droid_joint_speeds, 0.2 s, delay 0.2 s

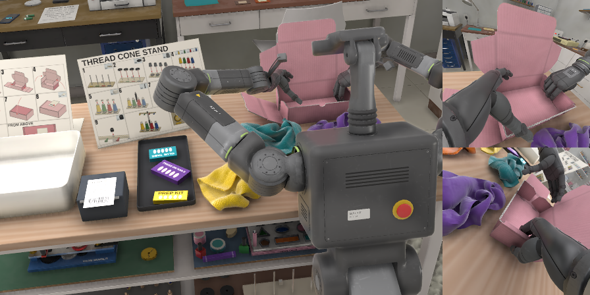R joints 111 35 -87 65 125 -78 -64, 629 -157 24, 0 3 -100, -4 100 3, 3, tips 15 39 122, 21 58 124, 5 58 124, -13 59 121, -27 61 109. L joints 140 41 -123 109 61 -18 112, 609 34 104, 6 -75 -66, -100 0 -10, 96, tips 15 28 115, 21 -121 115, 4 -121 116, -18 -123 111, -31 -121 88. Torso joints 103. Base. Camera -811 390 856, 83 -5 -56, -10 -99 -5

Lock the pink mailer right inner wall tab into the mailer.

[0.00, 0.00, 0.00, 0.00, 0.00, 0.00, 0.00, 1.00, 0.000, 0.000, 0.000, 0.000, 0.000, 0.000, 0.000, 0.000, 0.000, 0.000, 0.000, 0.000, 0.000, 0.000, 0.000, 0.15, -0.25, 0.17, 0.02, 0.18, -0.57, -0.45, 0.00, 0.000, 0.000, 0.000, 0.000, 0.000, 0.000, 0.000, 0.000, 0.000, 0.007, 0.001, 0.001, -0.002, 0.010, 0.011, -0.001, 0.000, 0.000, 0.00]
